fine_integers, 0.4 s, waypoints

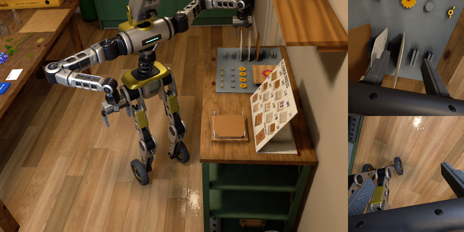R 300 -340 124, 0 0 -100, 0 -100 0, 110. L 161 588 197, 1 0 -100, -64 -77 0, 52. Base. Camera 1560 -718 1253, -65 36 -67, 54 84 -8
29978,-33981,12428,-31406,11,-2,11000,16056,58753,19725,29510,-10729,95,5222,0,0,0

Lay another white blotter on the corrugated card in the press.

29973,-33977,12412,-31408,14,3,11000,8845,65749,20643,29543,-10742,33,5222,-1,-2,-5
